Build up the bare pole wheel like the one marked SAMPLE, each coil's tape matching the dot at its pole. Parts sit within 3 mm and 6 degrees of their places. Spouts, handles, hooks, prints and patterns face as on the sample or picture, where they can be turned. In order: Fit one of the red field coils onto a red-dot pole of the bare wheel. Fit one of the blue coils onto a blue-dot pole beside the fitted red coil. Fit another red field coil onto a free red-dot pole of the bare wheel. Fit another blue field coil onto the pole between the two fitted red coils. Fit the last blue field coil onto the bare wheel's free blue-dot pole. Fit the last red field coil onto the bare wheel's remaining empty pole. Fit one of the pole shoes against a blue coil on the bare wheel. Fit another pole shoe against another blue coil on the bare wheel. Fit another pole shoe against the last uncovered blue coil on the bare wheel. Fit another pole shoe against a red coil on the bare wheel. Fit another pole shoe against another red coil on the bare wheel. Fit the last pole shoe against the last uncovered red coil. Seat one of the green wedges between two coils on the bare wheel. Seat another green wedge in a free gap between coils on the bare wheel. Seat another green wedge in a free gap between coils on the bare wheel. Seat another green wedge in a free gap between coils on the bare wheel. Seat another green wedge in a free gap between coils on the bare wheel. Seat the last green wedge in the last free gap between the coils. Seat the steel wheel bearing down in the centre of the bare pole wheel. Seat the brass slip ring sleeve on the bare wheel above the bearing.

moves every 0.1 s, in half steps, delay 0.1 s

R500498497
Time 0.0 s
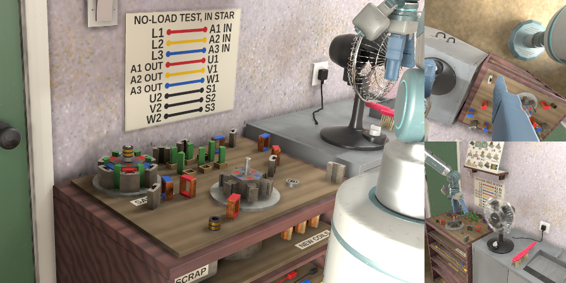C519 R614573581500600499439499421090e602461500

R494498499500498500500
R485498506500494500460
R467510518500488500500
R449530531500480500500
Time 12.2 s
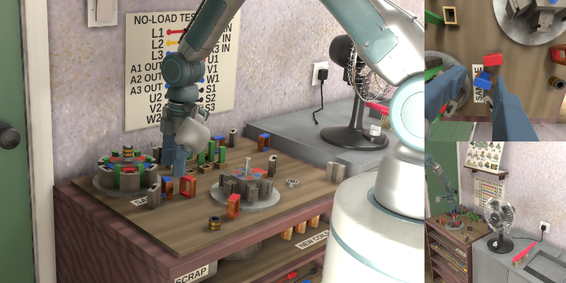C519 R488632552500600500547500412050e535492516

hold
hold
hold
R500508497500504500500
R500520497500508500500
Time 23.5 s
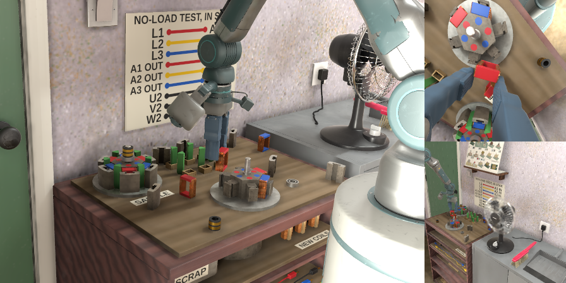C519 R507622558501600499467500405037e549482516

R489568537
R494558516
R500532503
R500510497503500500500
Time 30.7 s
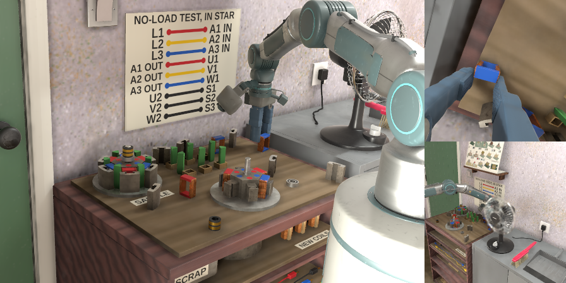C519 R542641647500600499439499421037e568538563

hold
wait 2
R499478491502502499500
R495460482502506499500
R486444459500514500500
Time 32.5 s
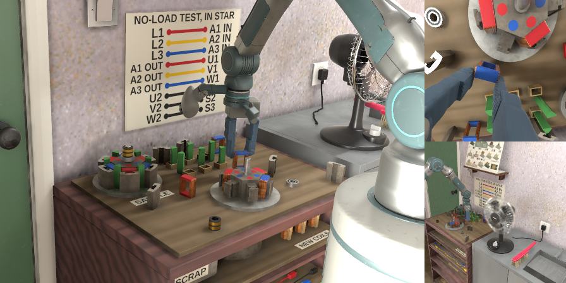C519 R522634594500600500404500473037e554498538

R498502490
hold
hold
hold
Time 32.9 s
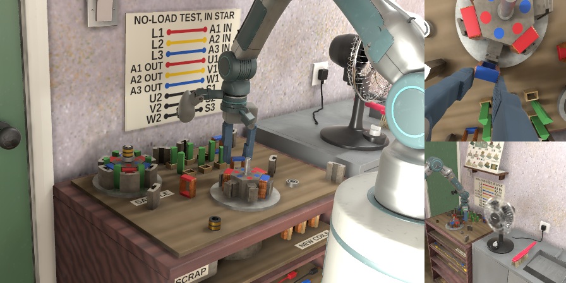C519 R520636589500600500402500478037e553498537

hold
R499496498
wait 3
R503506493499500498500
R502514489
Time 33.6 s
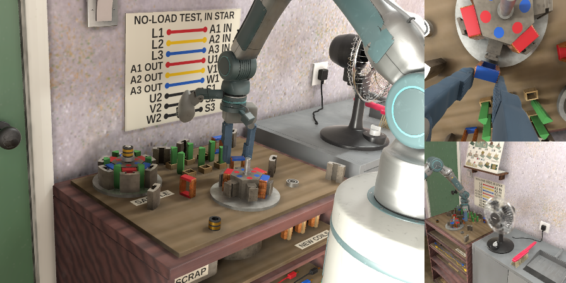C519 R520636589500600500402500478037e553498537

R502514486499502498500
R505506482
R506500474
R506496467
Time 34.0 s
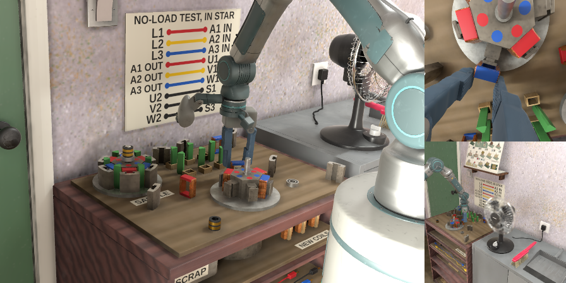C519 R520639587501600499402500479037e552499537

R508496465
R507498468
R507498475
R503498483
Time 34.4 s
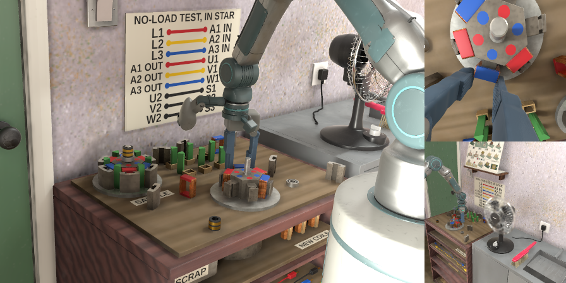C519 R522639581501600499402500479037e552496535

hold
hold
hold
R500498497500500500510
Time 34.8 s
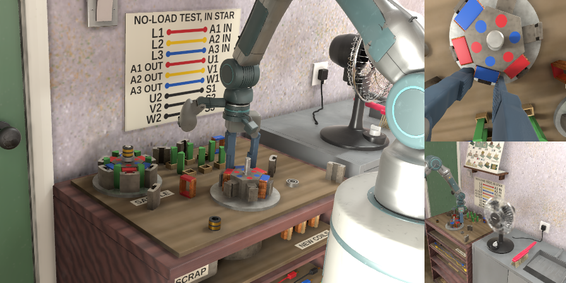C519 R522639579501600499402501479037e552495534

R500498497500500500507
hold
hold
R500496497
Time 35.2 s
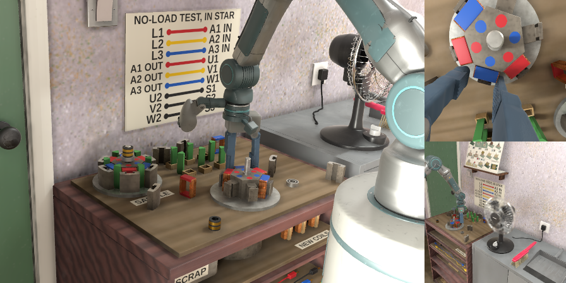C519 R522639579501600499402501479044e552495534

R498494497
R496480498
R497458500500498500500
R497446519501494502506
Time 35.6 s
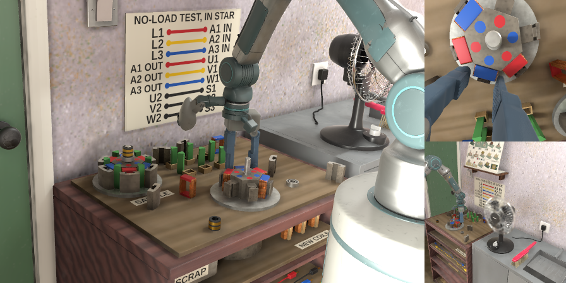C519 R521637579501600499402501479044e552495534

R493450549500488500500
R484466582500482500500
R478486605500476500500
R476498616501472502500
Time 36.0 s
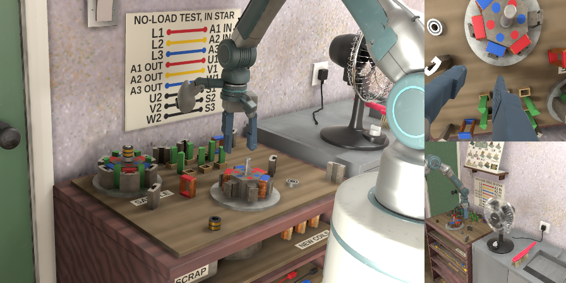C519 R519628591500600499405500470050e554494534

R476500616503472500500
R478500615503472500500
R478504615503472500500
R480510604503476500500
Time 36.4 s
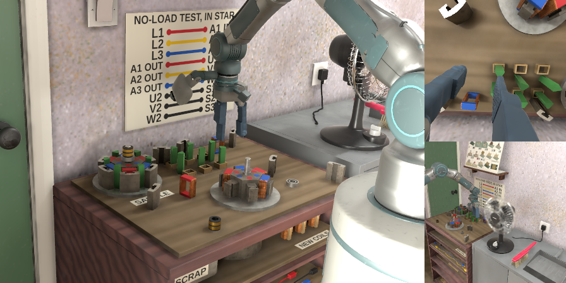C519 R514629615500600499413500451050e553508545

R484514582503480500500
R488510550503488500500
R495504521
hold
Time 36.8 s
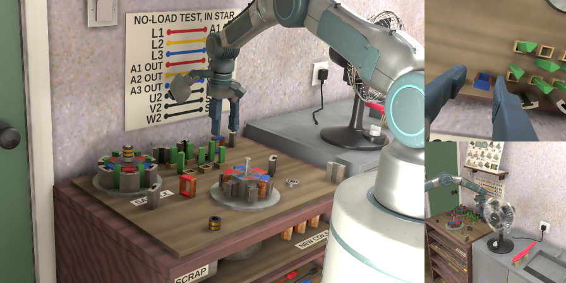C519 R512632630500600499419500441050e552526553

hold
hold
R500508497500498500500
R500520497
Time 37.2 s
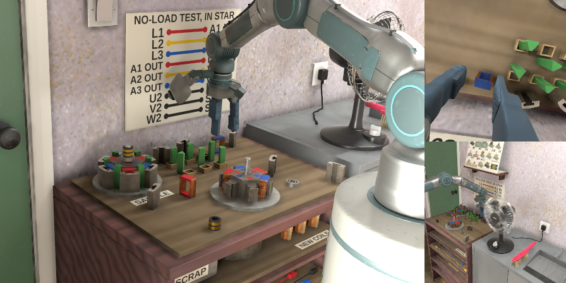C519 R511632631500600500419500441050e552527553

R502534496
R503538498
R503530498500500500500
R503518498500500500460
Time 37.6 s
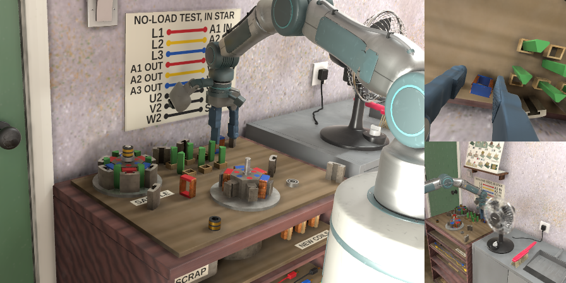C519 R512639631500600500420500441050e551531554

R502504499500500500460
R502498499500500500460
R500496497500500500460
R502496496500500500490
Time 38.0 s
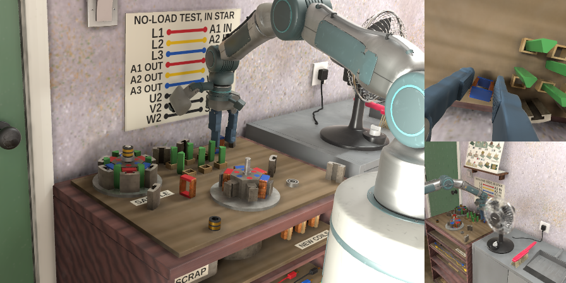C519 R512641631500600499420500441037e551533555

R502496496500500500490
R502496496500500500490
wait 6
R501496494
hold
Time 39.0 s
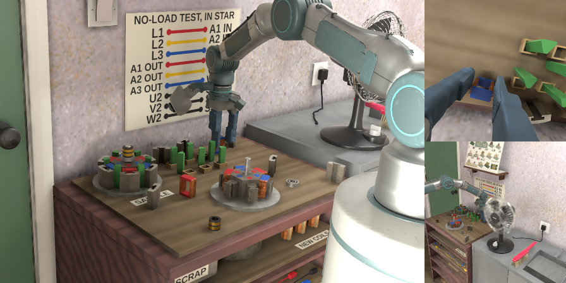C519 R512641631500600499420500441037e551533555

hold
R500496497
hold
R501486494
R501470492502502499500
R500442483503508500500
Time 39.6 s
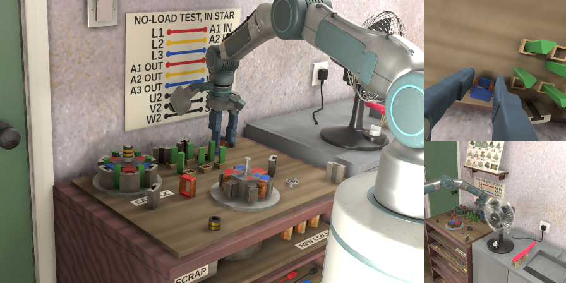C519 R512641630501600499420500441037e551533555

R499418467500516500500
R499408450500524500500
R497422433500532500500
R498448423500538500500
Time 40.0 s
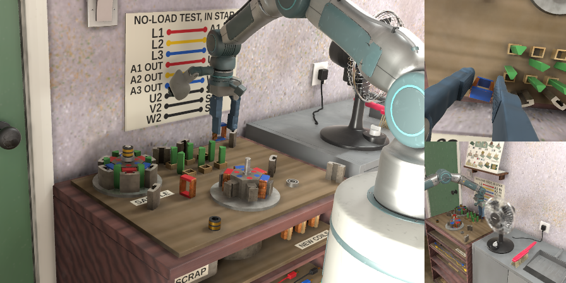C519 R512627625500600500414500449037e552518550

R497472419498540501500
R497488419498540501500
R496494417498540501500
R496496417500542500500
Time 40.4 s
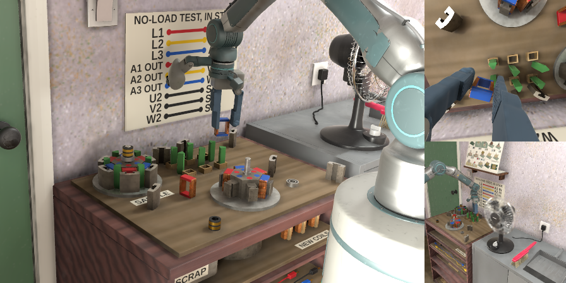C519 R511620610500600500403500474037e553503541

R498496416500542500500
R498496416500542500500
R496494417500542500500
R496494417500540500500
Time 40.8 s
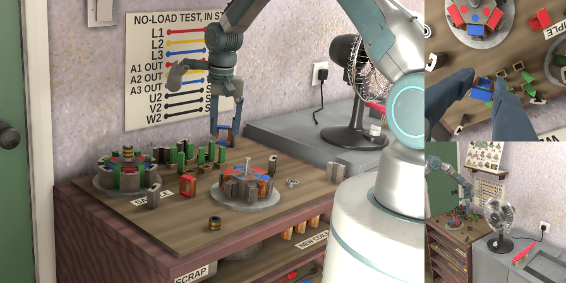C519 R510620594500600500400500504037e552494533

R496496417498540501500
R498496416498542501500
R498496416499542498500
R496496417499542498500
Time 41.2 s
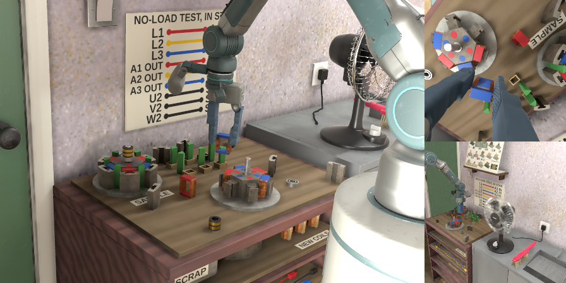C519 R509620578499600500405499532037e552487525

R496496417500540500500
R497504419498540501500
R498514423500540500500
R497536433500534500500
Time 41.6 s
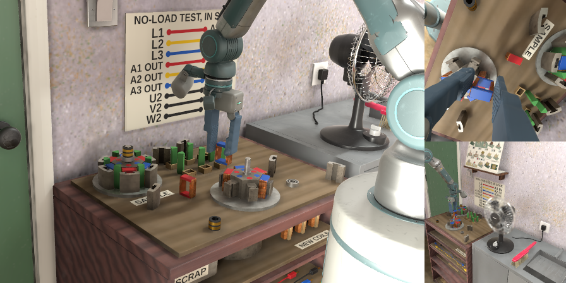C519 R509620561500600501419499558037e551481517

R498560448500526500500
R500570466497516500500
R500562483498508501500
R501538494
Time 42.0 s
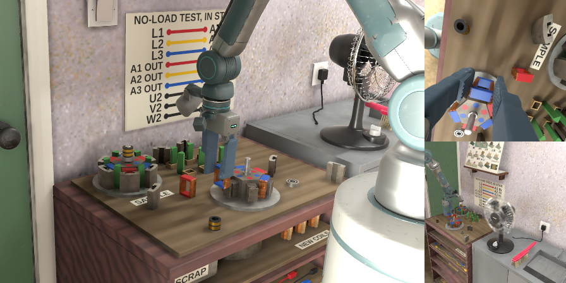C519 R508631551500600500431500573037e545485516

hold
R503500498
hold
hold
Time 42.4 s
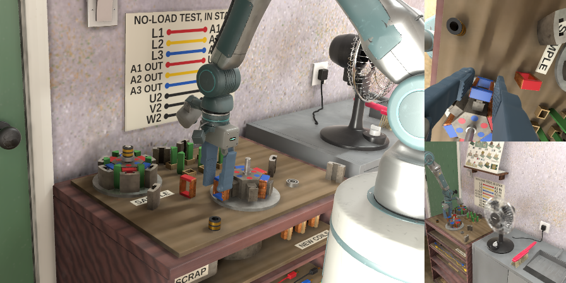C519 R508636550499600500432499574037e543488518

hold
hold
hold
R501498502
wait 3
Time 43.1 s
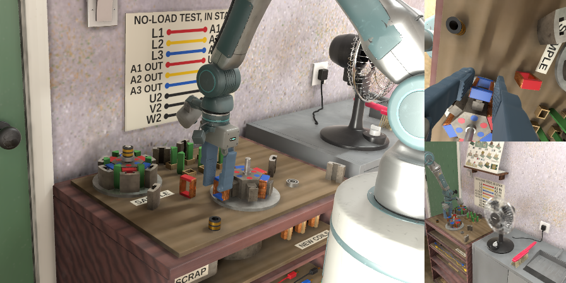C519 R508636550500600500432500573037e543488518

R503506500499500498500
R507514503
R509512506499500498500
R513504508
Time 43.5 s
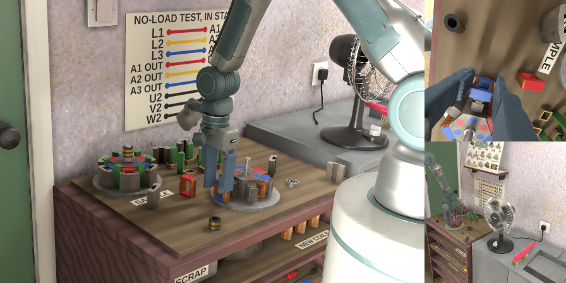C519 R509638551500600499432501573037e542489519

R518498515
R524498520
R525498522
R524498520
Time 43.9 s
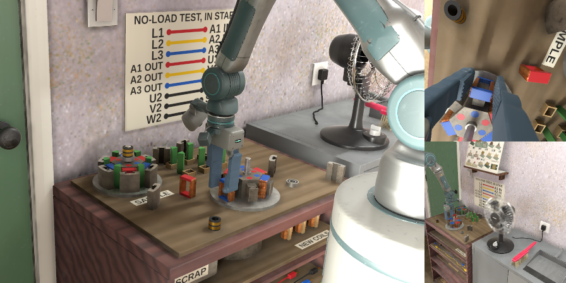C519 R511639554500600499432501573037e544490522

R519498513
R512498506
R506498501
hold
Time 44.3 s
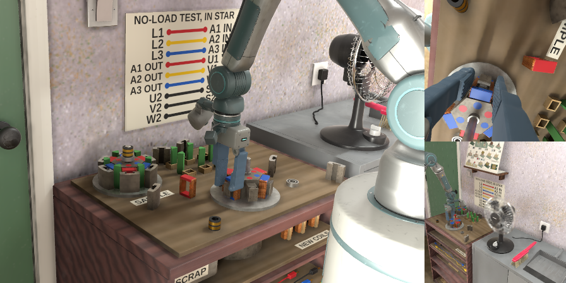C519 R515639557500600499432501574037e546490523

hold
R503498500500500500510
R503498500500500500507
hold
hold
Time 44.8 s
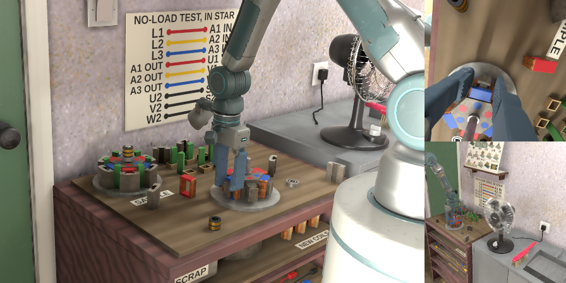C519 R515639557501600499432501574045e546490524

hold
hold
hold
R499494498
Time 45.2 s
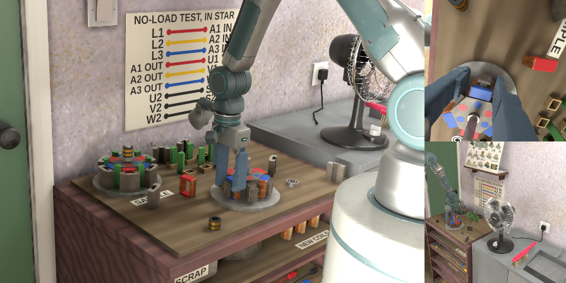C519 R515639557501600499432501574044e546490524

R494486499
R488470501500498500500
R468460500500494500500
R438458502500490500500
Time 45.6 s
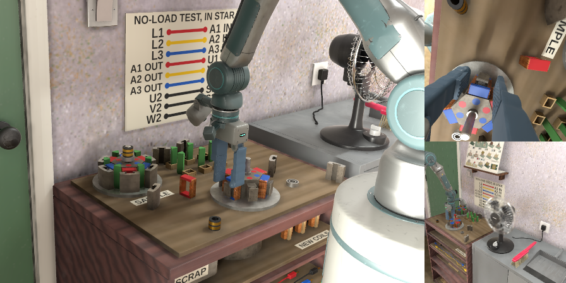C519 R513635558501600499432501573044e546489523

R409470503500486500506
R394490506501482502500
R401504505501482502500
R423506502501488502500
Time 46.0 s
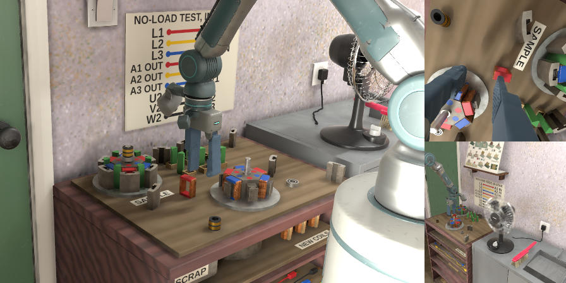C519 R495631559501600500424501565050e541490519

R454502500501492502500
hold
R497498500
hold
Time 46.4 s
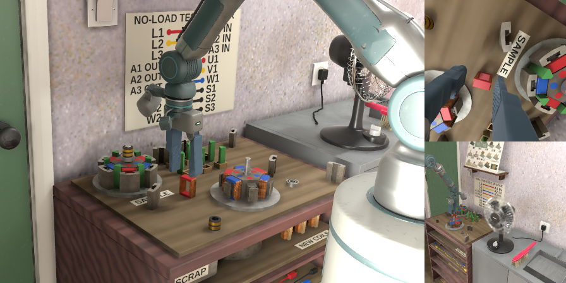C519 R487632559501600500421501562050e535495519

R502498499
R502500499
R502508499
R502518499
R503530498497500500500
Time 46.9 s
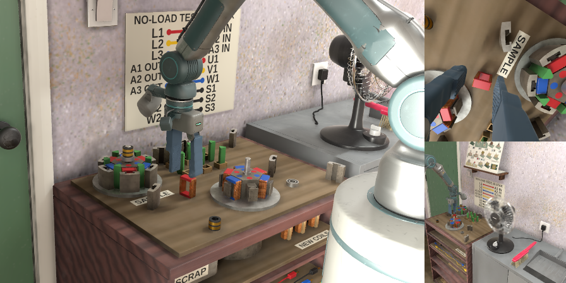C519 R487632560500600500421500562050e535496519

R505538497
R505532497
R502518496500500500460
R502504496501500502460
